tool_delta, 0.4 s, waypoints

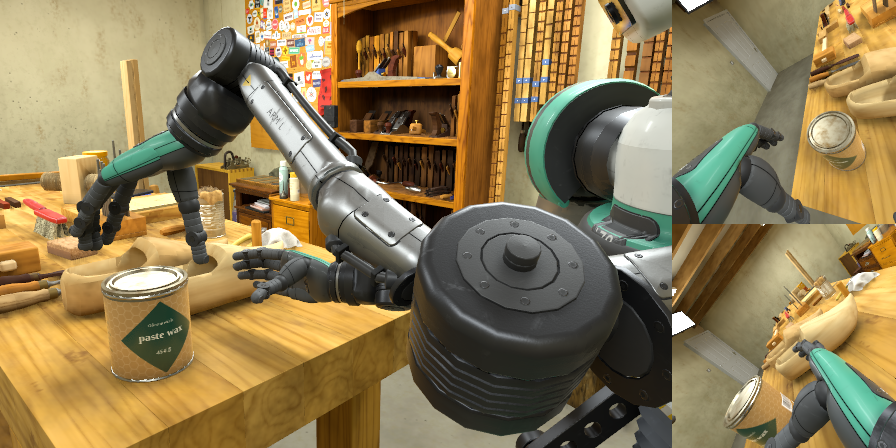R -140 248 676, -94 11 -33, -33 0 94, 96, tips 15 -36 107, 21 130 107, 4 130 108, -12 131 104, -30 125 84. L -205 156 533, -11 99 2, 97 11 -21, 96, tips 15 12 123, 21 -106 124, 4 -106 126, -12 -107 122, -28 -105 102. Camera 355, 0 24 97, 100 0 0

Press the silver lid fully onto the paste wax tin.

R501500499500500500500t500500500i500500500m500500500r500501500l500501499 L500500499t500500500i500500500m500500500r500501500l500500500
